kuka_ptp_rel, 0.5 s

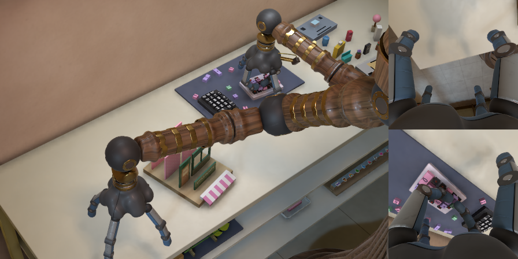R joints 74 5 -54 99 4 -102 -72, 521 -434 47, 0 0 -100, 61 79 0, 9, tips 0 -14 163, 125 0 173, 0 15 163, -125 0 173. L joints -42 45 87 98 -45 -98 39, 630 358 157, 0 0 -100, 0 -100 0, 195, tips 0 110 179, 110 0 179, 0 -110 179, -110 0 179. Torso joints 531. Base. Camera 151 1156 1469, 25 -65 -72, -92 -39 3

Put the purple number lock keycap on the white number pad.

R: PTP_REL {A1 0.06, A2 -0.21, A3 0.07, A4 -0.20, A5 -0.18, A6 0.32, A7 -0.18}
R: SET_thumb({thumb_x 0.0, thumb_y -2.9, thumb_z 1.2})
R: SET_index({index_x -2.0, index_y 0.0, index_z 1.1})
R: SET_middle({middle_x -0.3, middle_y 4.8, middle_z 2.8})
R: SET_ring({ring_x 1.7, ring_y 0.0, ring_z 0.5})
